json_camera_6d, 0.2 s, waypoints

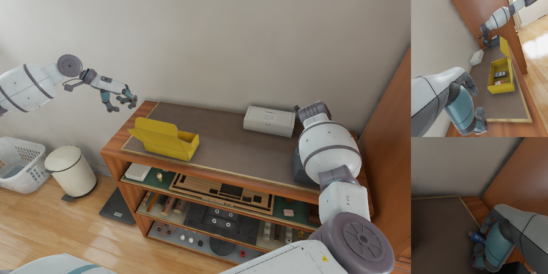R 481 59 943, 6 74 67, 97 -19 13, 17, tips 24 32 133, 26 84 135, 9 54 93. L -345 -117 988, 18 71 68, -98 21 3, 21, tips 24 -29 133, 25 -87 135, 8 -54 93. Base. Camera 715, -5 -74 -68
{"right": {"position": [0.481, 0.059, 0.943], "rotation": [-0.228, -0.641, 0.733, 0.972, -0.194, 0.133], "gripper": 0.017, "thumb": [0.024, 0.032, 0.133], "index": [0.026, 0.084, 0.135], "middle": [0.009, 0.054, 0.093]}, "left": {"position": [-0.345, -0.117, 0.988], "rotation": [0.120, 0.671, -0.731, -0.977, 0.211, 0.034], "gripper": 0.021, "thumb": [0.024, -0.029, 0.133], "index": [0.025, -0.087, 0.135], "middle": [0.008, -0.054, 0.093]}, "base": [0.000, 0.000, 0.000]}

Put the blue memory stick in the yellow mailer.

{"right": {"position": [0.481, 0.061, 0.945], "rotation": [-0.228, -0.641, 0.733, 0.972, -0.193, 0.134], "gripper": 0.017, "thumb": [0.024, 0.031, 0.133], "index": [0.026, 0.084, 0.135], "middle": [0.008, 0.054, 0.093]}, "left": {"position": [-0.344, -0.117, 0.988], "rotation": [0.119, 0.672, -0.731, -0.977, 0.210, 0.034], "gripper": 0.022, "thumb": [0.024, -0.029, 0.133], "index": [0.025, -0.087, 0.135], "middle": [0.008, -0.054, 0.092]}, "base": [0.000, 0.000, 0.000]}
